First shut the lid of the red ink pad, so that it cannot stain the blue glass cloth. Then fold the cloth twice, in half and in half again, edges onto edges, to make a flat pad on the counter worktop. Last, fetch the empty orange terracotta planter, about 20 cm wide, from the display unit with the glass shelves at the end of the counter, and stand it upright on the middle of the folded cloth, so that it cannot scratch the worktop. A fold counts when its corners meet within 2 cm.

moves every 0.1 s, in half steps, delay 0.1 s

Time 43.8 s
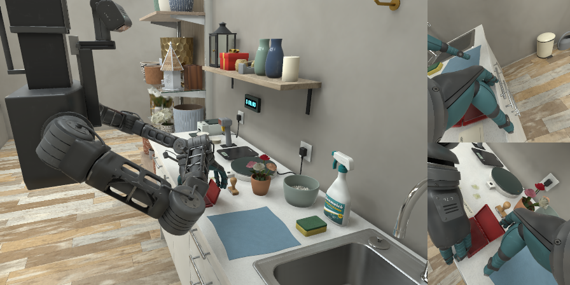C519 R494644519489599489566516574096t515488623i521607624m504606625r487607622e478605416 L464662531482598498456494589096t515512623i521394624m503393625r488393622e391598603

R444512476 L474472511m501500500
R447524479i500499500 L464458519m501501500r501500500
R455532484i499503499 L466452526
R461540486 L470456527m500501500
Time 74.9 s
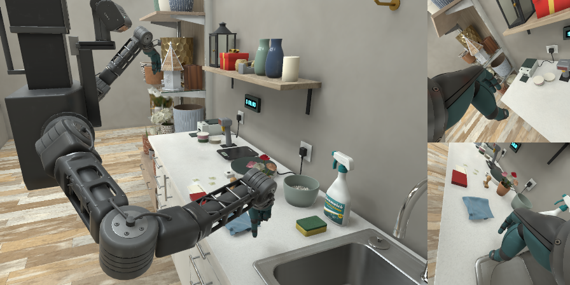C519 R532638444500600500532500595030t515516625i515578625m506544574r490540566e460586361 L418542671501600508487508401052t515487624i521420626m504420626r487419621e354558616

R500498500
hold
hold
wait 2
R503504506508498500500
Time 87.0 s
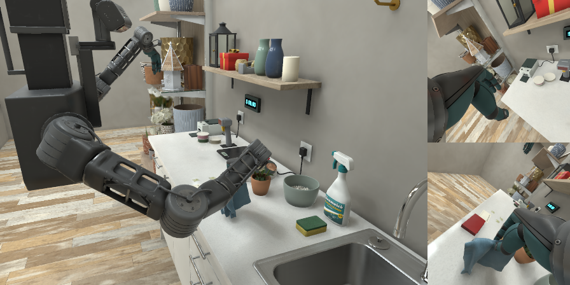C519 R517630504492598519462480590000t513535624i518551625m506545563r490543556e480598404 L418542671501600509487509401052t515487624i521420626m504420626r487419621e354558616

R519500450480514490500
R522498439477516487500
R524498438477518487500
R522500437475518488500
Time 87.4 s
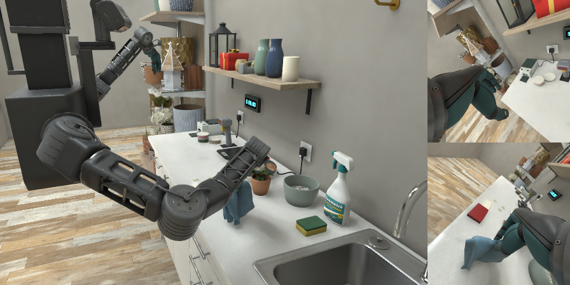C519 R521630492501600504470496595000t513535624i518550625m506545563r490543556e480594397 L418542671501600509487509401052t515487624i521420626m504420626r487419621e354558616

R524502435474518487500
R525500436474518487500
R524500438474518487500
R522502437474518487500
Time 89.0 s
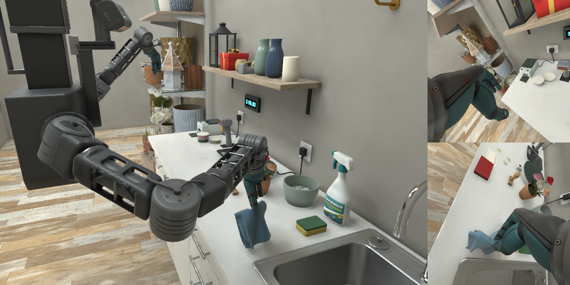C519 R532631461515591462502538592000t513535624i518550625m506545563r490543556e478584383 L418542671501600509487509401052t515487624i521420626m504420626r487419621e354558616

hold
hold
hold
hold
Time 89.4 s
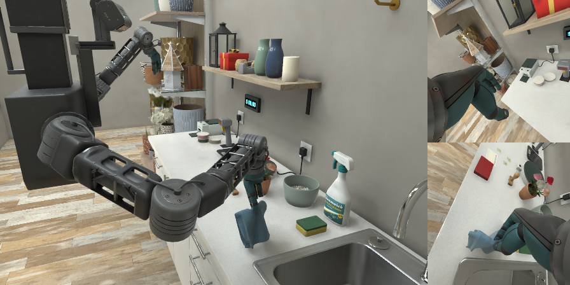C519 R532631461515591462502538592000t513535624i518550625m506545563r490543556e478584383 L418542671501600509487509401052t515487624i521420626m504420626r487419621e354558616

hold
hold
hold
hold
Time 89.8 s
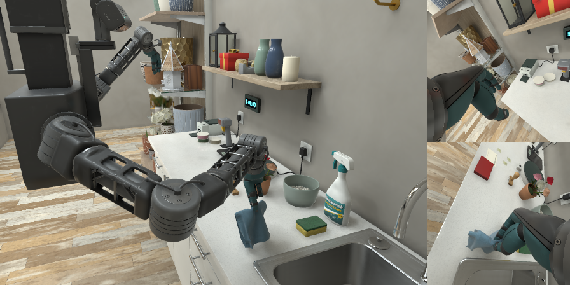C519 R532631461515591462502538592000t513535624i518550625m506545563r490543556e478584383 L418542671501600509487509401052t515487624i521420626m504420626r487419621e354558616

hold
hold
hold
hold
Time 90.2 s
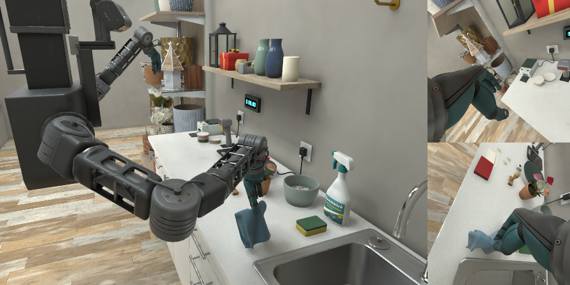C519 R532631461515591462502538592000t513535624i518550625m506545563r490543556e478584383 L418542671501600509487509401052t515487624i521420626m504420626r487419621e354558616

hold
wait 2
R501500499509500505500
R501500496519500509500
R503498494527500511500
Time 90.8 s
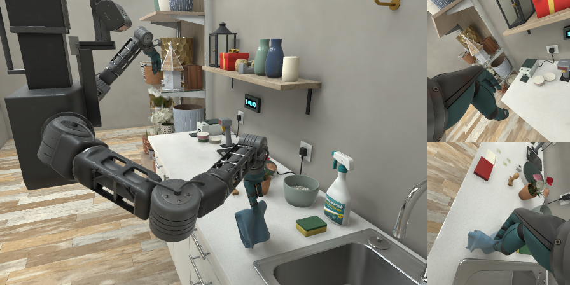C519 R532631461514592464501536593000t513535624i518550625m506545563r490543556e478584383 L418542671501600509487509401052t515487624i521420626m504420626r487419621e354558616

R503498494532500513500
R503500494535500515500
R503502494535500515500
R503502494535500515500
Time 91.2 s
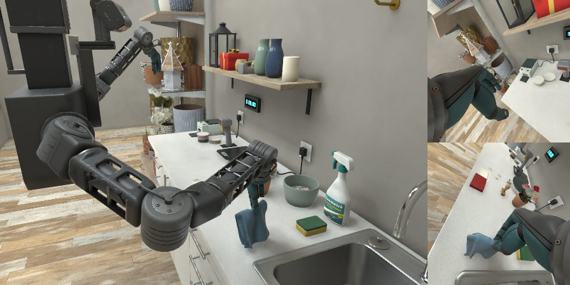C519 R532631461505599486499514599000t513535624i518550625m506545563r490543556e474586377 L418542671501600509487509401052t515487624i521420626m504420626r487419621e354558616

R503500494532500513500
R501500496526500510500
R500502497517500508500
R501502499510500504500
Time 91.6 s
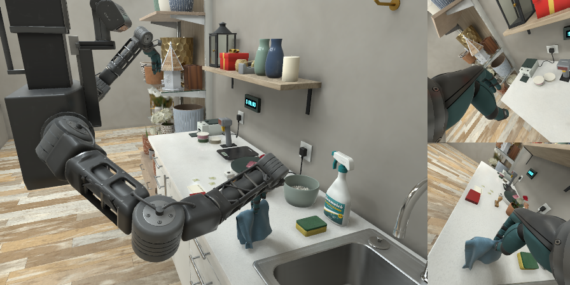C519 R532631461496600509499491600000t513535624i518550625m506545563r490543556e471589374 L418542671501600509487509401052t515487624i521420626m504420626r487419621e354558616

hold
hold
hold
hold
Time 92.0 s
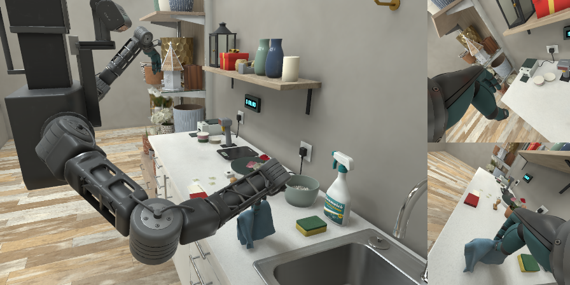C519 R532631461495599513499487599000t513536624i518550625m506545563r490543556e470590373 L418542671501600509487509401052t515487624i521420626m504420626r487419621e354558616

hold
hold
hold
hold
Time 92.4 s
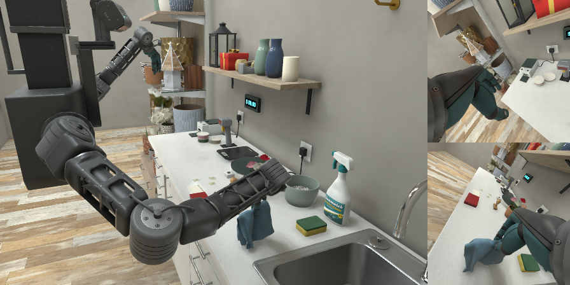C519 R532631461495599513499487599000t513536624i518550625m506545563r490543556e470590373 L418542671501600509487509401052t515487624i521420626m504420626r487419621e354558616

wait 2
R495514509
R491530522
R484542539497500500500
R478546551496502499500
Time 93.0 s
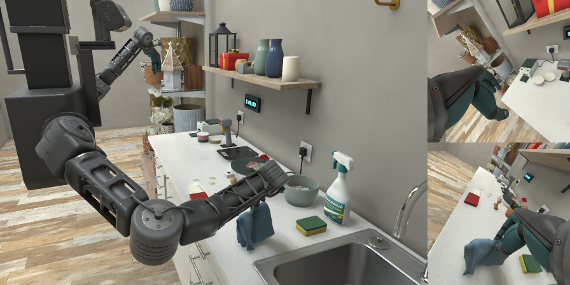C519 R531634463495599513499487599000t513536624i518550625m506545563r490543556e470591374 L418542671501600509487509401052t515487624i521420626m504420626r487419621e354558616

R475546558493500496500
R476544559488500495500e514510532
R478540561481500491500
R478540561475500488500
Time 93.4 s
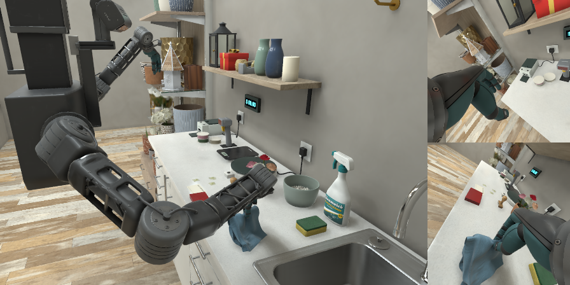C519 R527644474497600507499493600000t513536624i518550625m506545563r490543556e472595380 L418542671501600509487509401052t515487624i521420626m504420626r487419621e354558616

R477538558471500487500
R478534551467502486500
R481530548465502485500
R482530546465500485500
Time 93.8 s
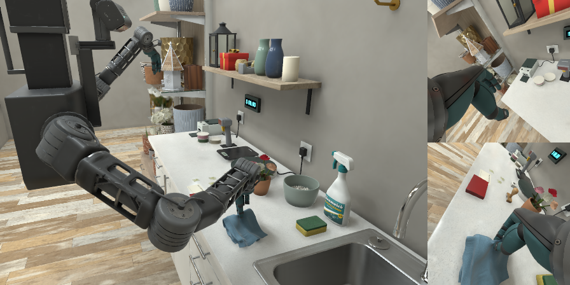C519 R522652485505599486500514599000t513535624i518550625m506545563r490543556e477596392 L418542671501600509487509401052t515487624i521420626m504420626r487419621e354558616

R481532545465500485500
R482532543467500486500
R481528545468500487500
R482524543473500489500
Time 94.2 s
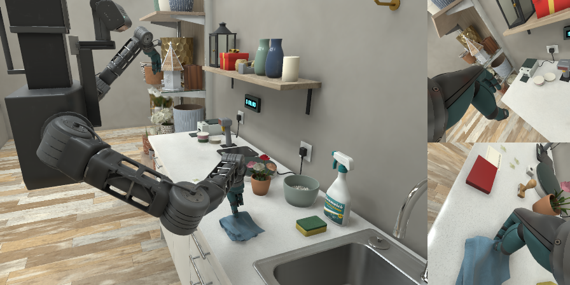C519 R519659494515591461503539592000t512535624i518550625m506545563r490543556e481597408 L418542671501600509487509401052t515487624i521420626m504420626r487419621e354558616

R484518539480500490500
R486512530487500494500
R492506517
hold
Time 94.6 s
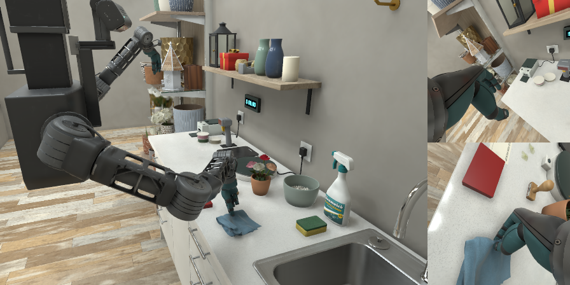C519 R516662502521582447506553585000t512535624i518550625m506545563r490543556e482597422 L418542671501600509487509401052t515487624i521420626m504420626r487419621e354558616

R500500500500500500500
hold
hold
R500502500i502484493
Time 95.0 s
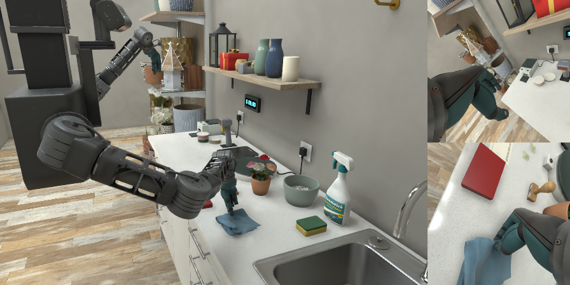C519 R516663502521582446506554584000t512535624i518550625m506545563r490543556e482597423 L418542671501600509487509401052t515487624i521420626m504420626r487419621e354558616

R500502500500498500500t503508497i500494497m500500502r500499502
R499500501t503493500i498513501m500499507r500499505
R497496506t503482501i498524501m500500508r500498509
R496494510t503480501i499523500m500499508r500498508
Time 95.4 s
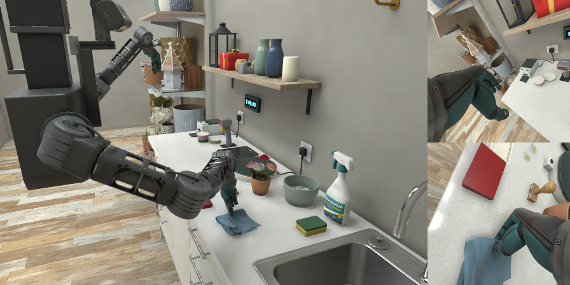C519 R515663503521582447505554584001t514533624i516555625m506544568r490542559e482597423 L418542671501600509487509401052t515487624i521420626m504420626r487419621e354558616

R495496514i499526499m500500505r500499505
R491498519501500501500t500494500i499524499
R488494522504500504500t500499500i499523500m500500501r500500501
R488486522509500505500i499520500
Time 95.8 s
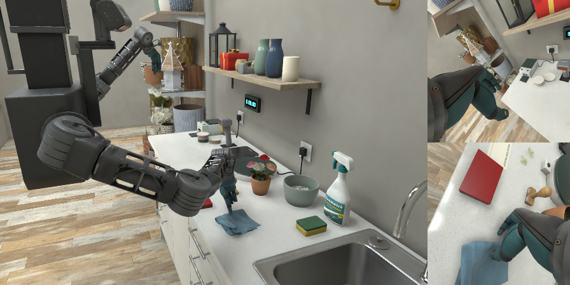C519 R515661506521582447505553585028t515515625i516573623m506544574r490540566e482597425 L418542671501600509487509401052t515487624i521420626m504420626r487419621e354558616

R491476519516500506500i499516500
R493460510523500510500e507492466
R500444500530500514500i500494502 L500500500
R512446475532500513500i500488502
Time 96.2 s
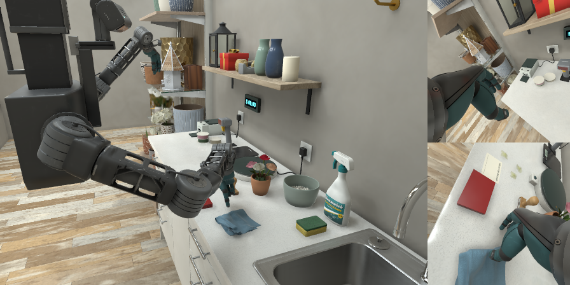C519 R513654510516590459502541591037t515516625i515591623m506544574r490540566e482596423 L418542671501600509487509401052t515487624i521420626m504420626r487419621e354558616

R519454452530500511500i501488502
R526462432529500513500i500493500
R533466422530502514500i500497500
R538480413529510510500
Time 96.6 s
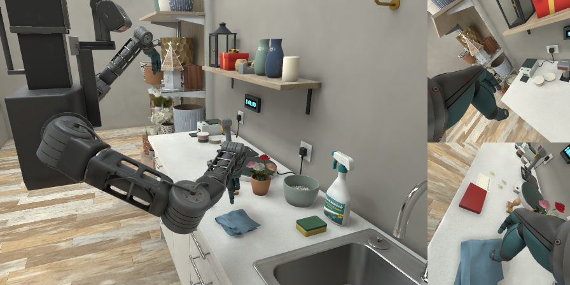C519 R517645500508598481500519598030t515516625i515578625m506544574r490540566e482596406 L418542671501600508487509401052t515487624i521420626m504420626r487419621e354558616

R542496403523520505500
R543508399517524502500
R543512399517522502500e463486415
R542514403517520502500
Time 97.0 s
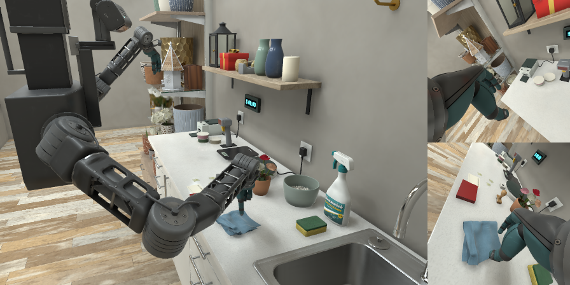C519 R525644480503600497513503599030t515516625i515578625m506544574r490540566e475596385 L418542671501600508487508401052t515487624i521420626m504420626r487419621e354558616

R541514410514520502500
R532512429511516502500
R522506449510512501500
R511504473
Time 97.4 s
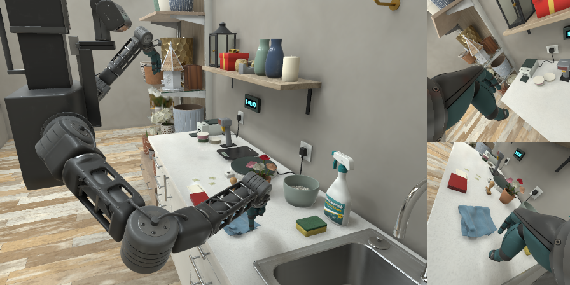C519 R532647463502600507526493596030t515516625i515578625m506544574r490540566e467593372 L418542671501600508487509401052t515487624i521420626m504420626r487419621e354558616

hold
hold
hold
Rt500505500i500495500 L512514481500506500500t500494500i500506500m500505500r500506500
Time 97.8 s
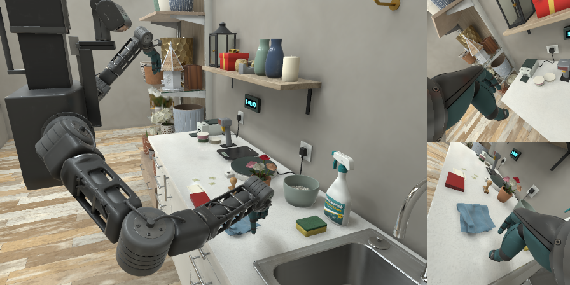C519 R533647461502600508528491596030t515516625i515578625m506544574r490540566e466593370 L418542671501600509487509401052t515487624i521420626m504420626r487419621e354558616

R500500500 L526530459501512499500t500489500i500511500r500510500
Ri500495500 L537546439501518499500t500495500i500505500m500505500r500505500
Rt500504500i500496500 L544554427501522499500t500496500i500505500m500506500r500505500
Rt500504499i501495499r500500499 L549558423500524500500t500501500i500501500m500502500
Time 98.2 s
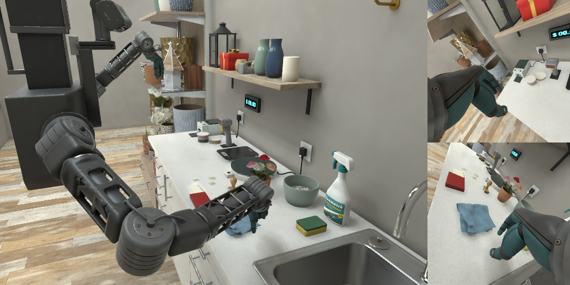C519 R533647461502600508528491596022t515521625i515573626m506544574r490540566e466593370 L424549662502600510477510403038t515479624i521427626m504425626r487427622e349558615

Rt500503500i500498500r499500500 L549558423500524500500t500493499i500506499m500502499
Rt500505499i500494499m500500499r500500499 L547558421500524497500t500497500i500501500m500502500
Rt499499500i499501500m500500501r500500501 L547558421500524497500t500492498i500506499m500504499
Rt500499500i500501500m500500501 L549558423501524499500t500501500i500499500m500502500
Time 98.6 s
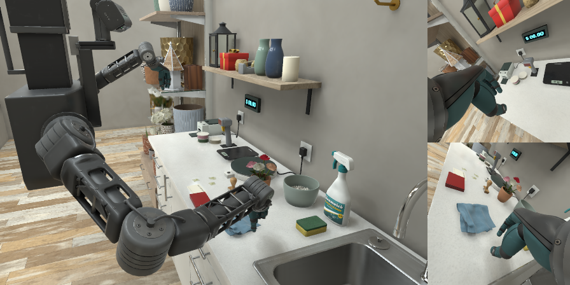C519 R533647461502600508528491596015t516525624i515568625m506543574r490540566e466593370 L434561645505599510461511409030t515475624i521431625m504429625r487429622e341558613

Rm500500501 L550558421501524499500
L549558423500524500500
L549558423500524500500
L549558423500524497500
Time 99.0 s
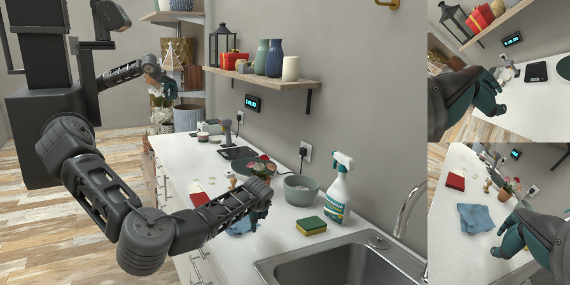C519 R533647461502600508528491596018t515524624i515570625m506543575r490540567e466593370 L444574628506599510445512417030t515476624i521431625m504430625r487429622e341558613

L547558421500524497500
L547558421501524499500
L550556421501524499500
L550556421501524499500
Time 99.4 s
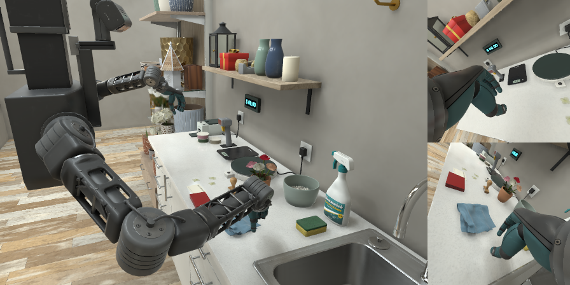C519 R533647461502600508528491596018t515524624i515570625m506543575r490540567e466593370 L455586611509599509432513428031t515476624i521431625m504430625r487429622e346562614

L547556421500524500500e551530506
L548554420500520500500e561534504
L550550418500516500500e568542502
L548550417499512501500e579546496
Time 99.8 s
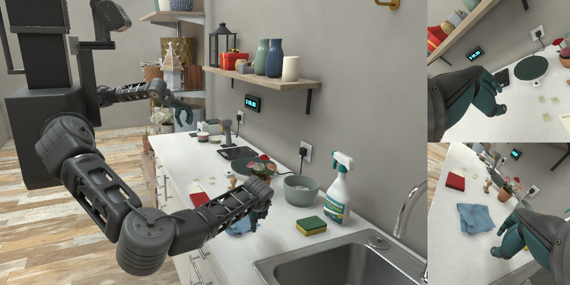C519 R533647461502600508528491596018t515524624i515570625m506543575r490540567e466592370 L465598594511599508421514440031t515476624i521431625m504430625r487429622e357569616

L548548417497508503500
L550546415497508503500
L550546415497508503500
L550546415497508503500
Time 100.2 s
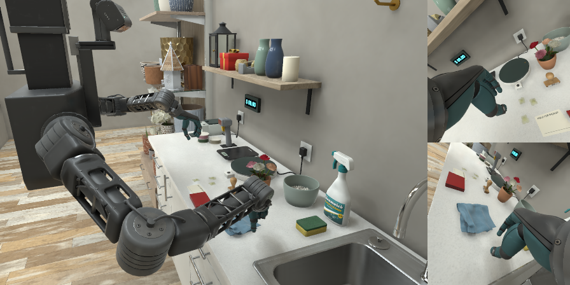C519 R533647461503600508528491596018t515524624i515570625m506543575r490540567e466593370 L475608575509599506417511446031t515476624i521431625m504430625r487429622e375579614

L548546414499506504500
L549544413499506504500e584534460
L549542413497508503500e579526458
R502502504503496500500 L550544415497508503500
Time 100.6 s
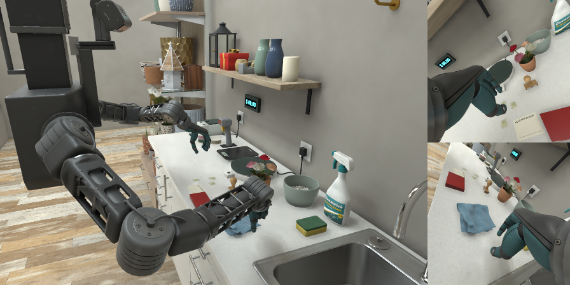C519 R533647461503600508528491596018t515524624i515570625m506543575r490540567e466593370 L485618557506600504414508450031t515476624i521431625m504430625r487429622e394588606

R502504507508492500500 L550546415497508503500
R503506511513488501500 L549544413497508503500
R505506512514486499500 L549544413497508503500
R505508512514484499500 L548544414497506503500e559518438
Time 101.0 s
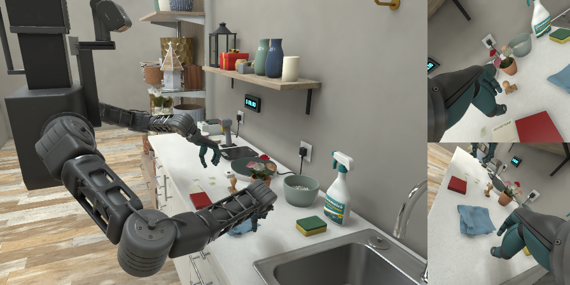C519 R534648463502599515521485597018t515524624i515570625m506543575r490540567e466594371 L496627538504600502411504455031t515476624i521431625m504430625r487429622e409595595

R505508512516484501500 L548544414497506503500e556514435
R506508514516484501500 L550544415499508501500e553514432
R506508514514484499500 L550546415497508503500e549516428
R505508515514484499500 L548548417497508503500e543514426
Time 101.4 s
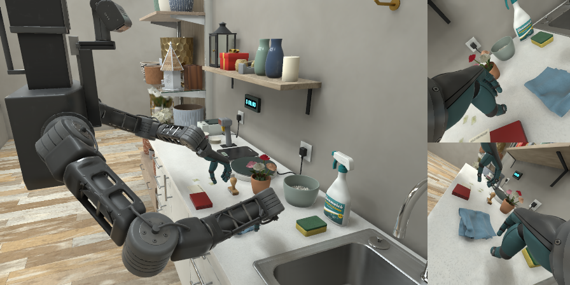C519 R535649466500597526510474596018t515524624i515570625m506543575r490540567e466599375 L506637520501600501409502459031t515476624i521431625m504430625r487429622e421598580

R505508512514484499500 L545552417497508503500e537512423
R505508512516482501500 L543560420e531512421
R505508512516482501500 L540566426e527514419
R505508512515484498500 L532564440
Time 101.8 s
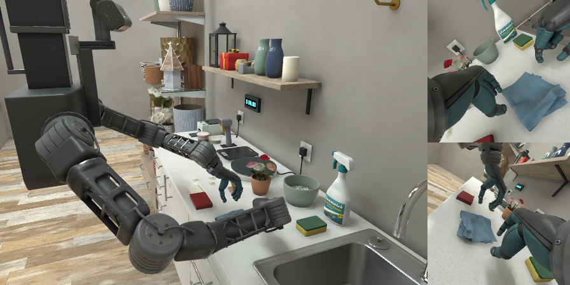C519 R536651469496593537497463593018t515524624i515570625m506543575r490540567e468603381 L515649502499600500407499463031t515476624i521431625m504430625r487429622e430601563

R503508511514484499500 L525558455
R502508510514484499500 L513546477e505504467
R502510513514486499500 L504532493e504498490
R500520521510490501500 L501520501e504494501
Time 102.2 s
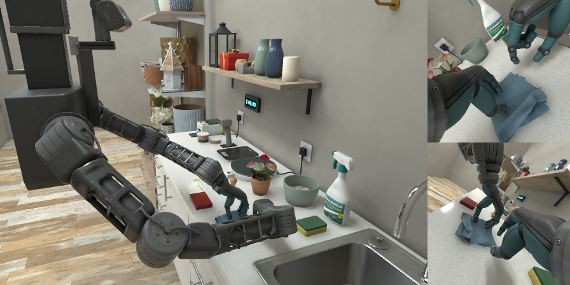C519 R537652472492588546486453587018t515524624i515570625m506543575r490540567e470606388 L520660494499600500407499463031t515476624i521431625m504430625r487429622e432603551

R497530527504494501500 L500516500e503494503
R494530524 L500510500
R491524516
R493516507
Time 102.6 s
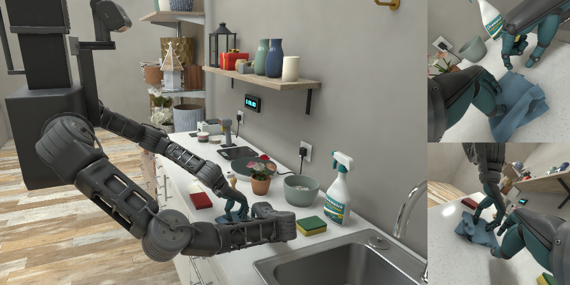C519 R536658477490587549483450585018t515524624i515570625m506543575r490540567e471609395 L520663494500600500407500463031t515476624i521431625m504430625r487429622e433602551

hold
Li500499500
L500504500t500500501
hold
Lm500499501
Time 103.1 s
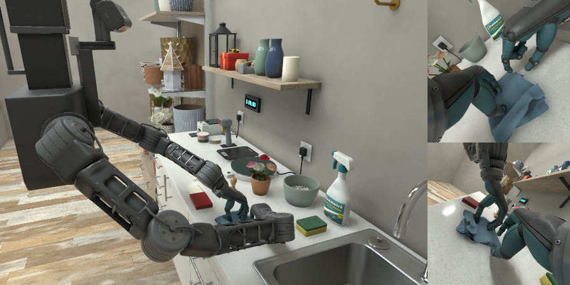C519 R535659477490587548483450585018t515524624i515570625m506543575r490540567e470610396 L520663494500600500407500463031t515476624i521431625m504430625r487429622e433602551

Li501499501
R496500504
R491502513501498499500
R488504519 Lm501499500
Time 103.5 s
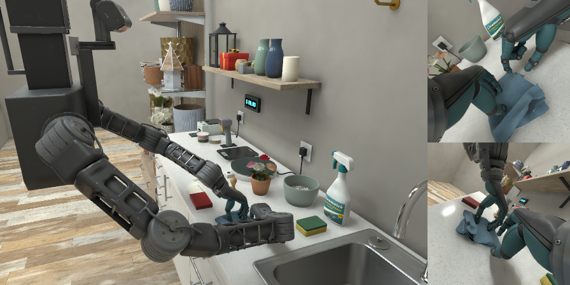C519 R535659478490587549483450585018t515524624i515570625m506543575r490540567e470610396 L520663494500600499407499463031t515476625i521430626m504430625r487429622e433602551

R488504522 Lt500500499i500499500
R490506518
R495510509
R497510503
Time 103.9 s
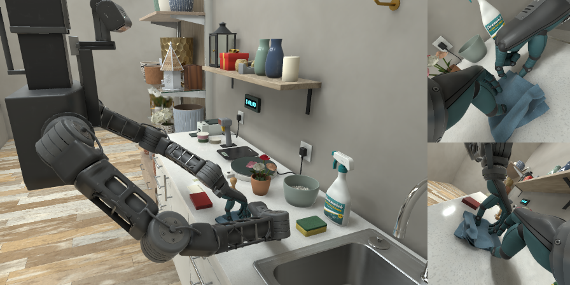C519 R533660482490587549482450585018t515524624i515570625m506543575r490540567e470611397 L520663494500600500407500463031t515476624i521430625m505430625r487429622e433602551

R500506500 Lm499500500
Rt499499500
hold
R497504500t499498501 Li499499500
hold
Lt500500501m500500501
Rt499497501
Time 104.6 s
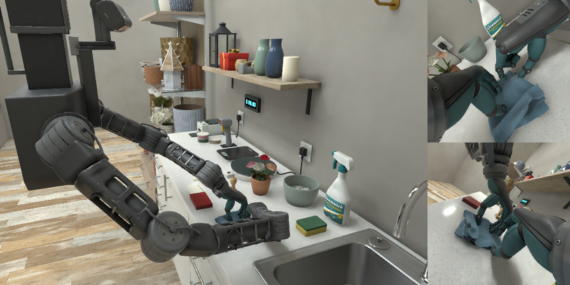C519 R533661482490587549482450585016t516525624i515570625m506543575r490540567e470611398 L520663494500600499407500463031t515476624i520430625m504430625r487429622e433602551

Lt501500501
R500504503t498496500 Li501499500
R506504505
R510504509 Lm500499500
R513502512 Lt501501500
R515502511t498495501
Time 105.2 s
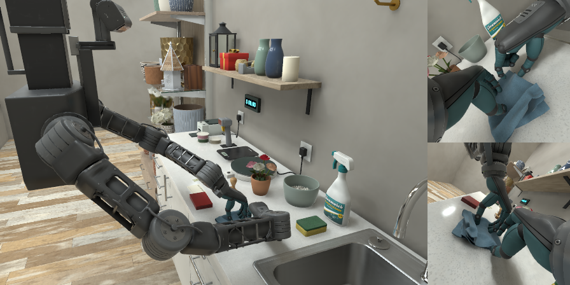C519 R534661483490587549482450585017t516525624i515570625m506543575r490540567e471611400 L520663494500600499407500463031t515476625i521429625m504430626r487429622e433602551

R513502509
R512502508
R507504507 Li500500501
R504504504 Lt500501500
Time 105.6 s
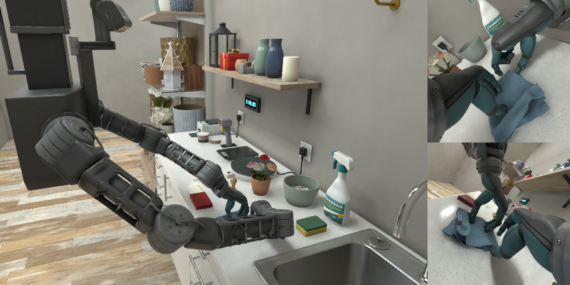C519 R537660485490587549482450585018t515524624i515570625m506543575r490540567e473610404 L520663494500600500407499463031t515476625i521429625m504430625r487429622e433602550

Rt498497500 Lt500501499
hold
Li499500500
Rt497496500
R501502499 Li500500499
